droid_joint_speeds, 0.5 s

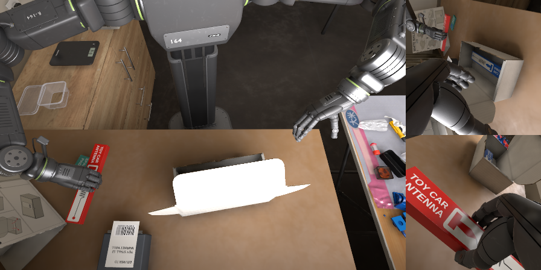R joints 89 79 -113 88 132 -57 -87, 435 -399 920, 0 0 -100, 26 97 0, 39, tips 13 13 104, 18 64 105, 3 64 105, -10 63 102, -23 62 92. L joints 85 77 -84 116 110 -56 -85, 476 248 1066, 54 -3 -84, 26 96 14, 75, tips 12 4 104, 18 -83 106, 3 -83 106, -11 -83 103, -23 -83 88. Torso joints 771. Base. Camera 676 -62 1560, -45 5 -89, 17 98 -3

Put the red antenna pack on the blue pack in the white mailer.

[0.09, 0.09, -0.02, 0.41, -0.46, 0.50, 1.04, 0.70, 0.000, 0.006, -0.001, 0.000, -0.002, 0.000, 0.000, -0.002, 0.000, 0.000, 0.000, 0.000, 0.000, 0.000, 0.000, 0.00, 0.00, 0.00, 0.00, 0.00, 0.00, 0.00, 0.07, 0.000, 0.000, 0.000, 0.000, 0.000, 0.000, 0.000, 0.000, 0.000, 0.000, 0.000, 0.000, 0.000, 0.000, 0.000, 0.000, 0.000, 0.000, 0.000]
